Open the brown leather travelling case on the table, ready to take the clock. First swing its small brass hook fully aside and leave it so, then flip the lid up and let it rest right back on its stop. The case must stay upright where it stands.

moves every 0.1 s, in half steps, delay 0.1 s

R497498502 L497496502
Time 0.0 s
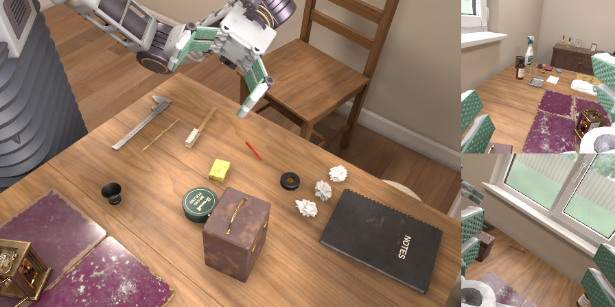C548 R369552343595507469471483406112e255627374 L491587364455507411418458538112e457643470

L496500500504500495500
L495508499511498491500
L492516495517496485500
L489522493524496481500
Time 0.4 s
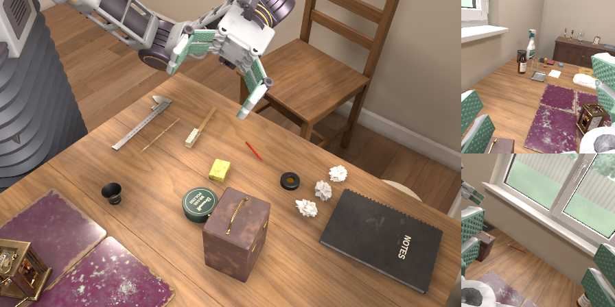C548 R369553343595508469471483406112e254627374 L491590364457516411415461534112e459641472

L488526491528498476500
L487526494529498475500
L487526494528498476500
L484526493527498475500
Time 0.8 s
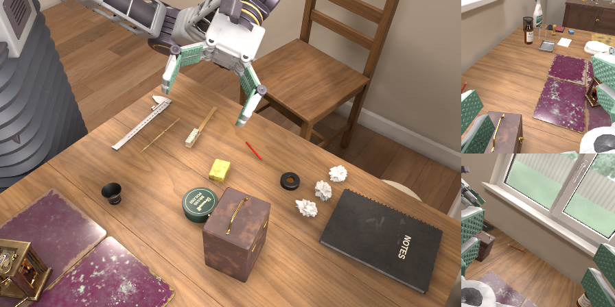C548 R369553343595508469471483406112e254627374 L489596362463539416408469526112e464635476

L484526493526498473500
L484526493526500473500
L484526493526502473500
L484524493523502472500
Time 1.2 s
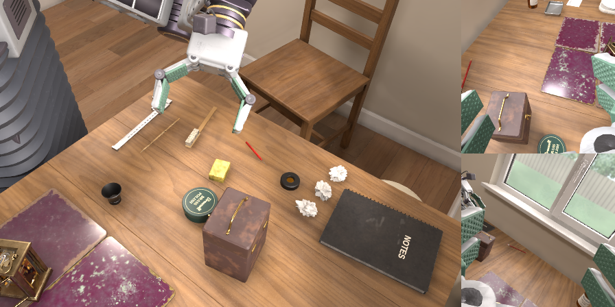C548 R369553343595508469471483406112e254627374 L485603359475563427403486520112e473624479

L484526493523502472500
L484526493522502470500
L484526493521502469500
L484526493520502467500
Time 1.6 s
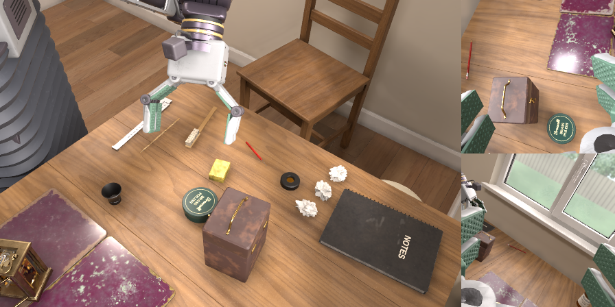C548 R369553343595508469471483406112e254627374 L483609358488577437402502521112e478618479

L486524492518502468500
L486526492515502467500
L487526494514502466500
L489526493514500466500
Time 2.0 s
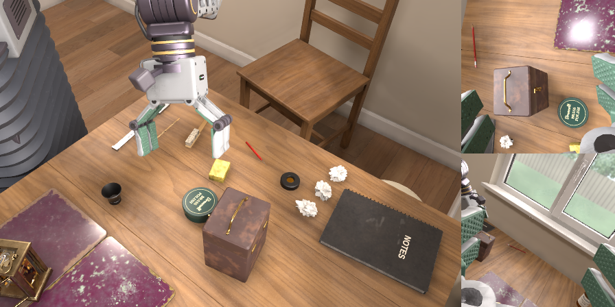C548 R369553343595508469471483406112e254627374 L480616355508585448406524524112e484609477

L490526492512500465500
L492526491510502466500
L494526490510500466500
L498526489509498464500
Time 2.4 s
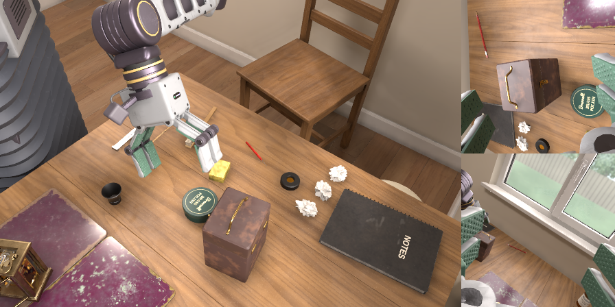C548 R369553343595508469471483406112e254627374 L479623353534583456417548527112e490597471

L501524490509498464500
L505522490509498464500
L508520490507498465500
L511518491505498469500
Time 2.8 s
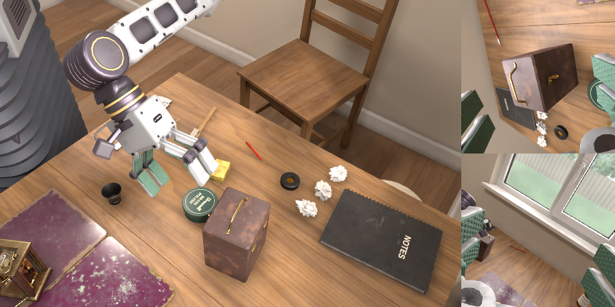C548 R369553343595508469471483406112e254627374 L480629350554575462430565529112e494588463

L510514494503498475500
L510508497502498480500
L504502500502498487500
L501498502
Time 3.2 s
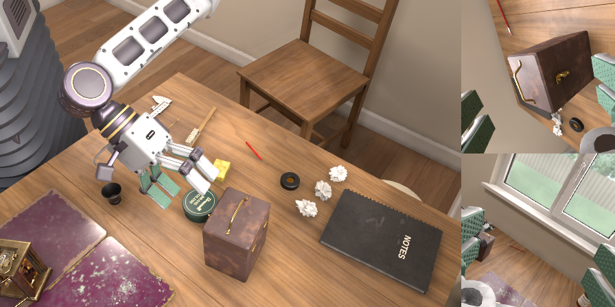C548 R369553343595508469471483406112e254627374 L483632348568564465443576529112e497578453

hold
hold
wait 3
L498494504
L496492505
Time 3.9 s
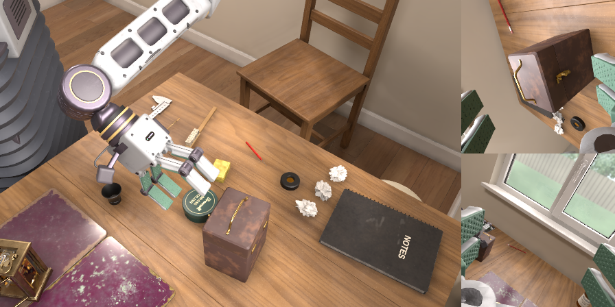C548 R369553343595508469471483406112e254627374 L483632349568565465443576530112e497577453

hold
hold
hold
L532508511502500503500
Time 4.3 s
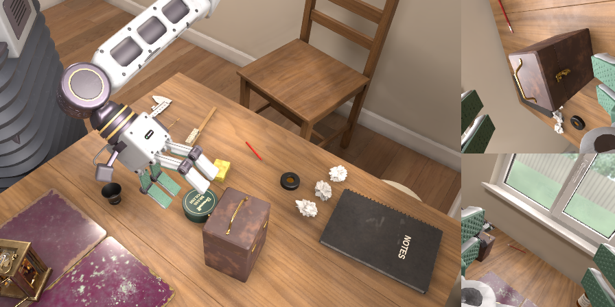C548 R369553343595508469471483406112e254627374 L482632349568565465443576530112e497578453

L566520521504500507500e489550563
L579526522505500509500
L575526515506500510500
L557520505503500510500
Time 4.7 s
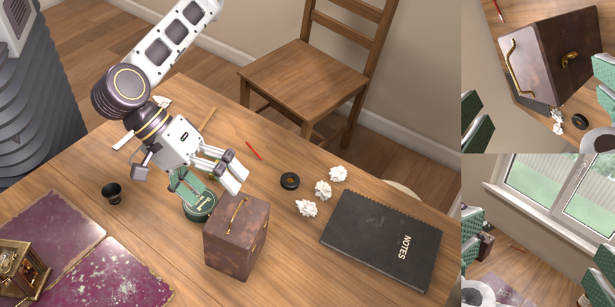C548 R369552344595508469471483406112e254627374 L498638352563571468437571533112e494588466

L535512495502500508500
L511504487503500505500
R497496502 L494502483502500503500
L489504481502500503500
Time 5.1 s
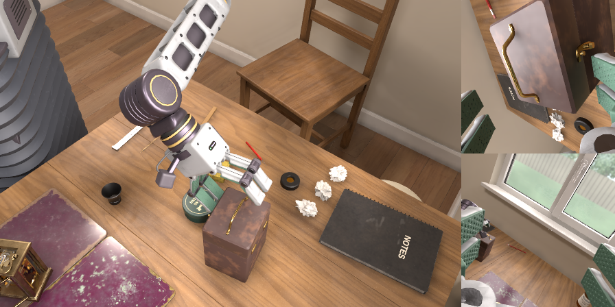C548 R369553343595508469471483406112e254627374 L502640349559574469434567534112e494587464

L490510483502500503500
L491512489500500504500
L493514492500500504500
L496514493502500503500
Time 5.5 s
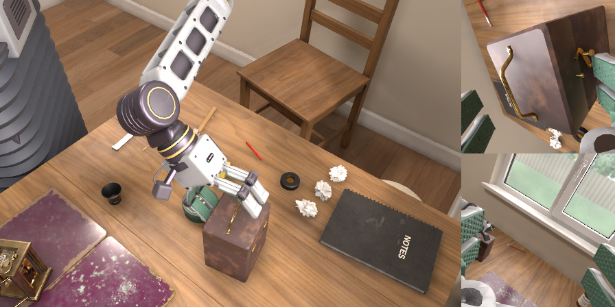C548 R369552343595508469471483406112e255627374 L501643347557576471432565535112e495584460

L496514498502500503500
L496510500
L491502505
L479486512496500493500
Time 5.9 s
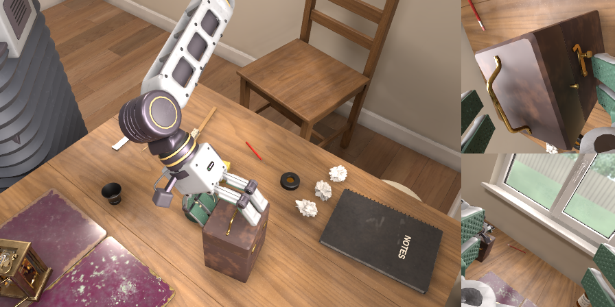C548 R369552343595508469471483406112e254627374 L501647346556578471431563536112e496581457

L469474519493500488500
L476478514494500490500
hold
hold
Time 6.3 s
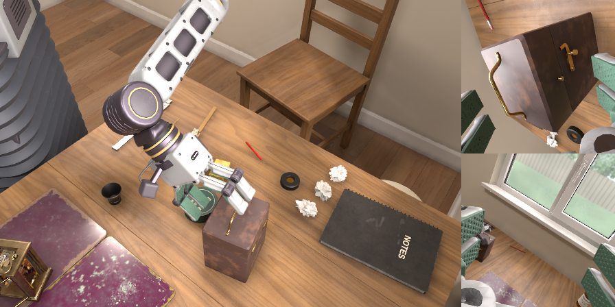C548 R369552343595508469471483406112e254627374 L496643348561573468435568533112e495584460

hold
hold
hold
L510490501499496498500
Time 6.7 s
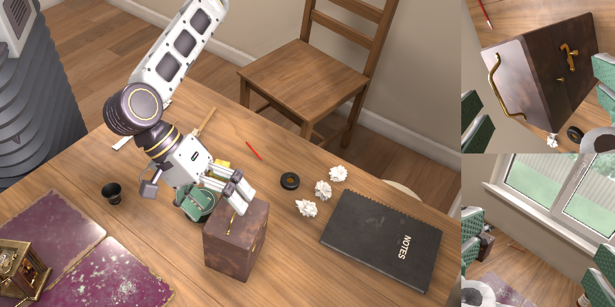C548 R369552343595508469471483406112e255627374 L496644348561573469435568533112e495584459

L525486499500494496500
L528488497
L524490497
L513488499
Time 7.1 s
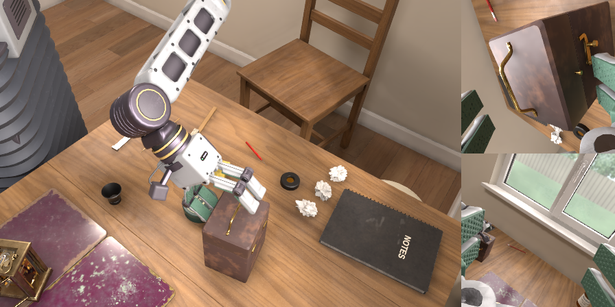C548 R369552343595508469471483406112e255627374 L502642347563572470435569532112e495584459

L505484501
L501476502
L500466500
L505456497501500502500
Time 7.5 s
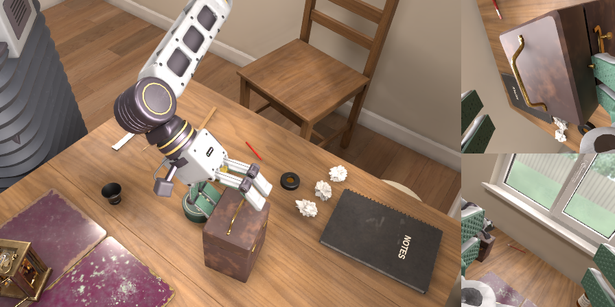C548 R369552343595508469471483406112e254627374 L503639347563572470435569532112e495584460

L511450495500500504500
L516450492500500504500
L524450490502498503500
L531452486502500503500
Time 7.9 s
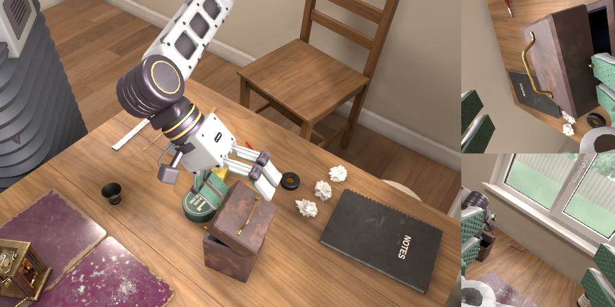C548 R369552343595508469471483406112e254627374 L506629345560574471433567533112e495585461

L536460483503500505500
L538468482503500505500
L533476485501500506500
L519482493
